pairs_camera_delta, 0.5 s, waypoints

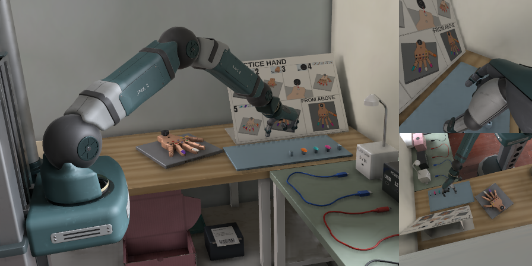R 269 -6 1570, -4 67 75, 96 -17 20, 50, tips 15 2 124, 15 90 124, 6 43 74. Base. Camera 591, -6 -94 -32

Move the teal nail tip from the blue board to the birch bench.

position x=+90 y=+37 z=-63 rotation rx=-5.9 ry=+3.8 rz=+1.6 grip=-29 thumb thumb_x=+2 thumb_y=+21 thumb_z=-18 index index_x=+2 index_y=-21 index_z=-17 middle middle_x=+0 middle_y=+0 middle_z=+0
